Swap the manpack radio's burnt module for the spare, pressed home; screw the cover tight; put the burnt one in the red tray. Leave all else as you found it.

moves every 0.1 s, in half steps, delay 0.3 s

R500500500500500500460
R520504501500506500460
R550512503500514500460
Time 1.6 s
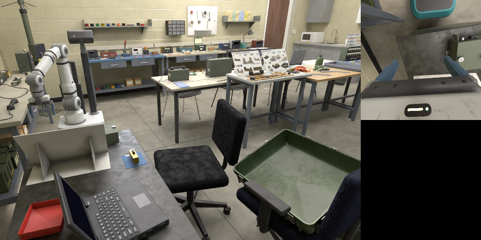C523 R278633587500600499593501538110e280542675

R582520504500524500460
R606526505500530500460
R620528507500534500460
R624528507502536499464
R624528505501536497500
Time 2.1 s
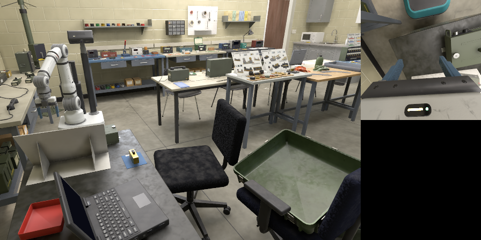C523 R290636587499600499597501526083e281542674

R624530505499536498500
R611526506499532498500
R589520505501526497500
R556512503501516497500
hold
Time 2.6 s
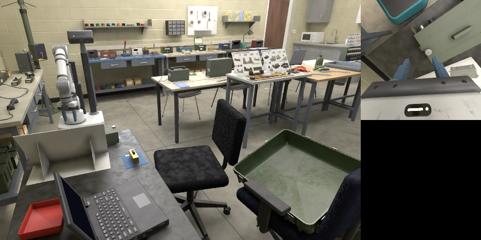C523 R323644589499600500600501494050e286543666

hold
hold
R497504499500500500496
R486528492
R474556486
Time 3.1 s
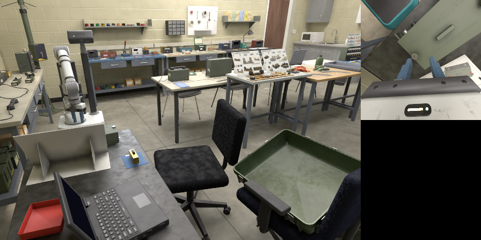C523 R332646590500600500599500485042e291544661

R468576484500500500507
R474580486
R485564493
R493544498
R498522501
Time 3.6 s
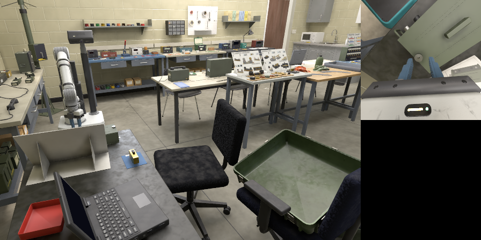C523 R327658587500600500599500485038e292545656

R500508500
hold
hold
hold
hold
R500500500500500500462
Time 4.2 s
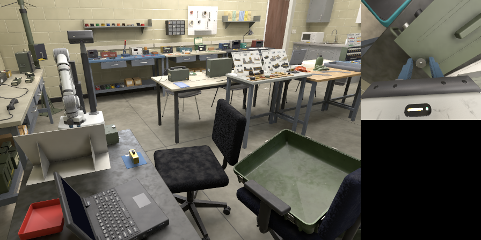C523 R326666586500600500599500485039e295547650

hold
hold
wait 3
R500498500500492500500
R500498500500476500500
R500498500500448500500
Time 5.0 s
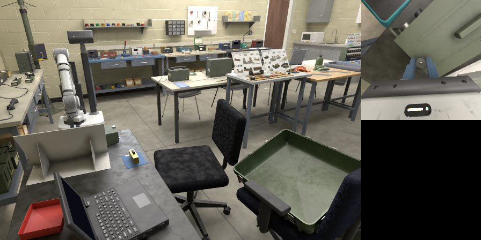C523 R326666586500600500599500485025e295547650

R500498500500418500500
R500498500500398500500
R500498500501390497500
R500498500501388497500
R500498500502388499500
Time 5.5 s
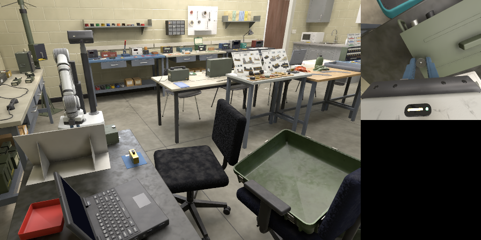C523 R326666586500600500598500520025e295547650

R500498500500388500500
R500498500501388497500
R500498500501388497500
R500498500501388497500
R500498500500388500500
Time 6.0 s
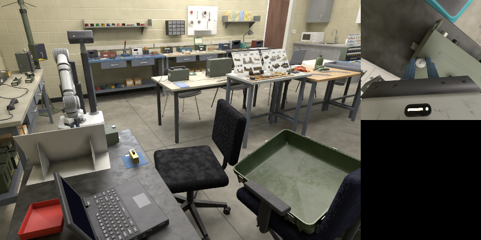C523 R326666586500600500536500593025e295547650

R500500500500388500500
R500500500500388500500
R500500500500390500500
R500500500501390497500
R500500500501388497500
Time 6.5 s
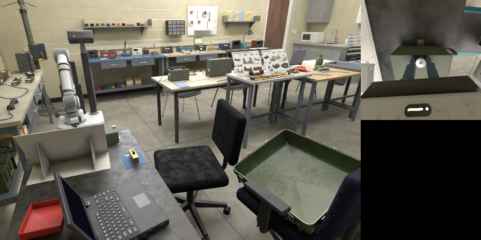C523 R326666586500600500440500580025e295547650

R500500500499402498500
R500500500499430498500
R500500500500460500500
hold
hold
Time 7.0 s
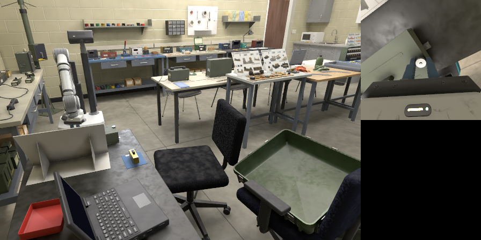C523 R326666586500600500400500495025e295547650

hold
R500500500500500500514
R500500500500500500507
hold
hold
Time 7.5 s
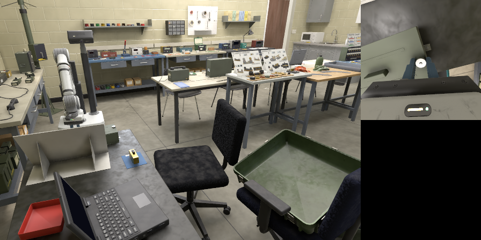C523 R326666586500600500403500478025e295547650

hold
hold
R500500500500508500500
R500498500500524500500
R500498500500552500500
R500500500500584500500
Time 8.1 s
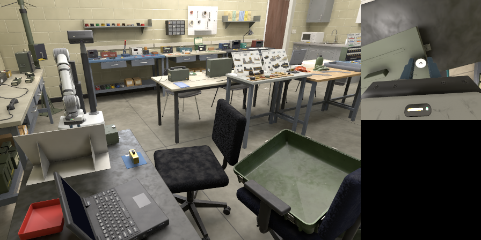C523 R326666586500600500402500478032e295547650

R500500500500604500500
R500500500500612500500
R500500500501614502500
R500500500501612502500
R500500500499612503500
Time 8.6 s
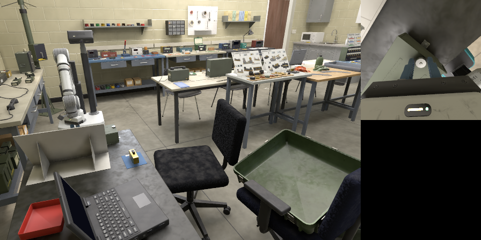C523 R326666586500600500409500542032e295547650

R500498500498612501500
R500498500500614500500
R500500500500614500500
R500500500501612502500
R500500500501612502500
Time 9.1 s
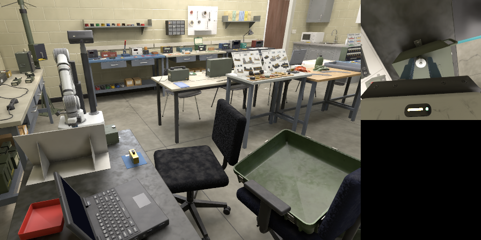C523 R326666586500600500488500599032e295547650

R500500500500612500500
R500500500500614500500
R500500500500614500500
R500500500501612502500
R498500501501612502500
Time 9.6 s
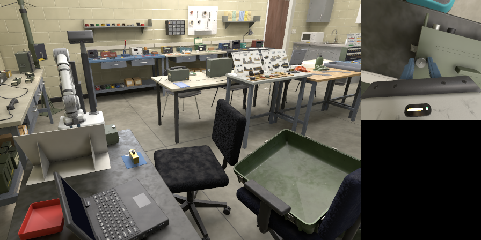C523 R326666586500600500579500562032e295547650

R500500500499612503500
R500500500498614501500
R501498502500614500500
R500498500500612500500
R500500500500612500500
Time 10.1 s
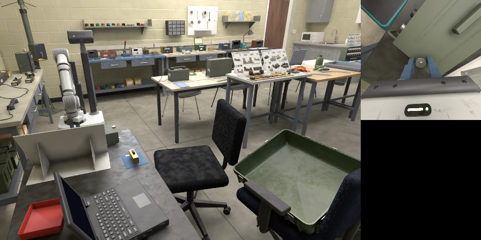C523 R326666586500600500594500465032e295547650

R500500500498612501500
R500500500501614502500
R500500500501612502500
R500500500500612500500
R500498500498598501500
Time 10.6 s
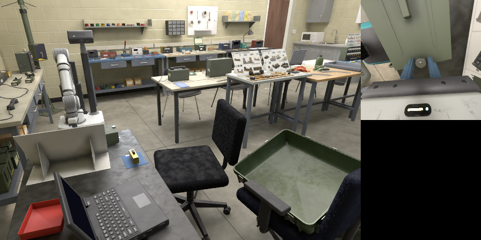C523 R326666586500600500519500402032e295547650

R500498500498570501500
R500500500500540500500
R500500500500516500500
R500500500
hold
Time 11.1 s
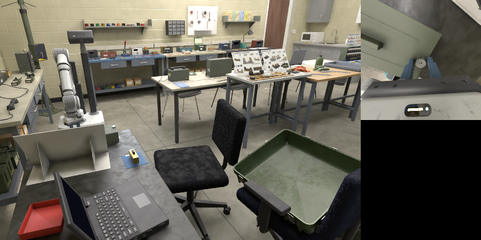C523 R326666586500600500442500419032e295547650

hold
R500500500500500500468
hold
hold
hold
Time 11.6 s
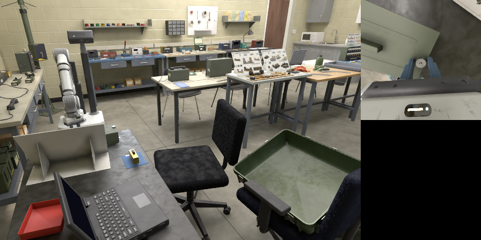C523 R326666586500600500439500421032e295547650

R500498500500492500500
R500494500500476500500
R500492500500448500500
R500492500500416500500
R500492500502396499500
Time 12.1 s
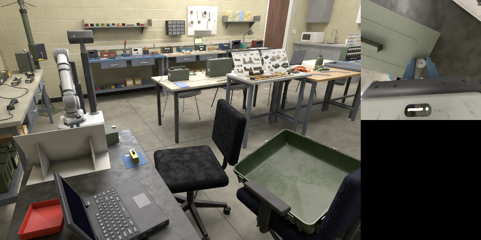C523 R326666586500600500442500419025e295547650

R500492500502388499500
R500492500501386497500
R500492500501386497500
R500492500499388498500
R500492500500388500500
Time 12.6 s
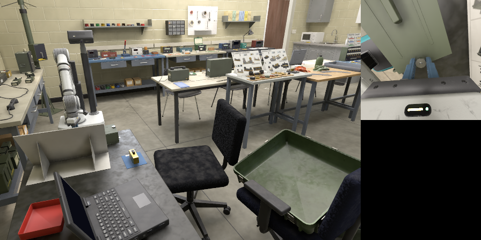C523 R326666586500600500520500402025e295547650

R500492500500388500500
R500492500500386500500
R500492500502386499500
R500492500501388497500
R500492500501388497500
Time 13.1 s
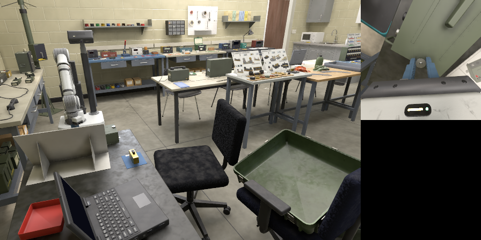C523 R326666586500600500594500466025e295547650

R500492500499386498500
R500494500499386498500
R500494500499388498500
R500494500499388498500
R500494500499388498500
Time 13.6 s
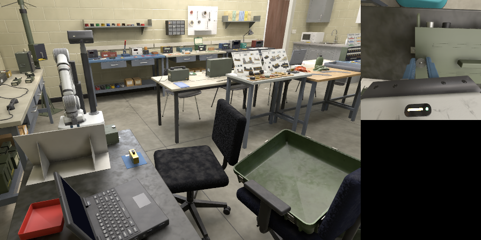C523 R326666586500600500578500563025e295547650

R500494500501386497500
R500494500502386499500
R500494500500388500500
R500494500500388500500
R500494500499386498500
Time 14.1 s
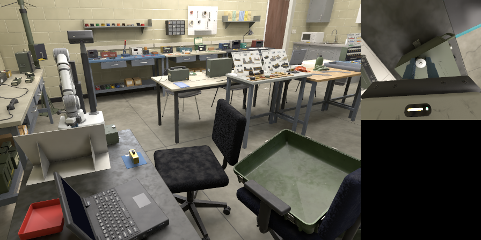C523 R326666586500600500488500599025e294547650

R500494500501386497500
R500494500502388499500
R500494500500388500500
R500494500499402498500
R500494500499430498500
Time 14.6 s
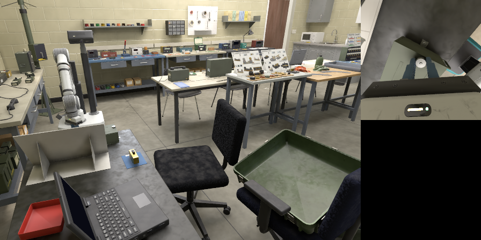C523 R326666586500600500409500541025e295547650

R500494500500460500500
hold
R500494500500496500500
hold
hold
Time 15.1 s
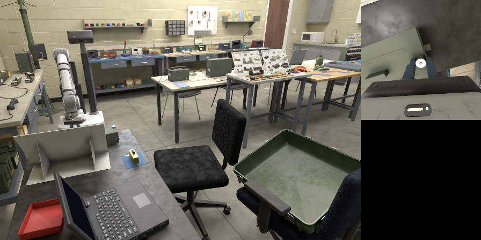C523 R326666586500600500402500478025e295547650

R500494500500500500514
R500494500500500500507
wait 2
R499504503500508500500
R499506503500524500500
R500504500500552500500
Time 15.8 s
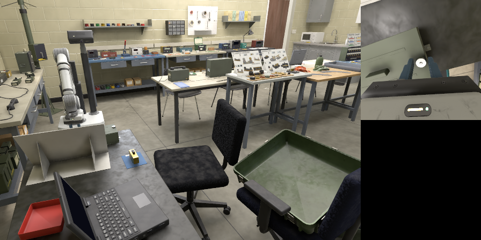C523 R326665586500600500403500478032e294547651

R500502500500584500500
R500500500500604500500
R500500500501612502500
R500500500501614502500
R500500500501614502500
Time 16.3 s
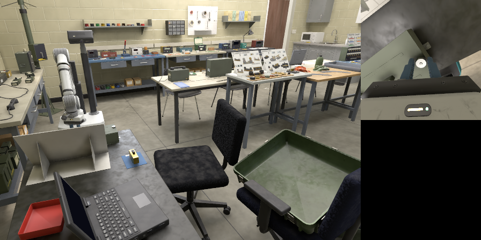C523 R326666586500600500401500513032e294547650

R500500500498612501500
R500500500498612501500
R501500502500612500500
R500498500500612500500
R500498500501614502500
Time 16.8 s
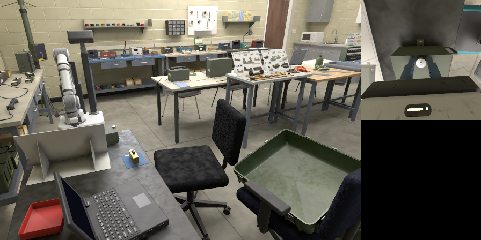C523 R326666586500600500459500591032e295547650

R500498500501614502500
R500500500500612500500
R500500500500612500500
R500500500500614500500
R500500500501614502500
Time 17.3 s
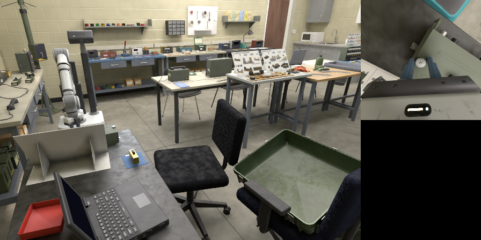C523 R326666586500600500557500582032e295547650

R498500501501612502500
R500500500500612500500
R500500500498612501500
R500500500498612501500
R500498500500612500500
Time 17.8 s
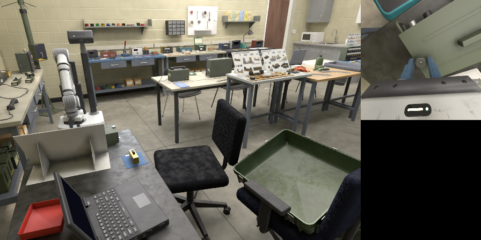C523 R326666586500600500600500495032e295547650

R500498500500614500500
R500500500501614502500
R501500502501612502500
R500500500500612500500
R500500500498612501500
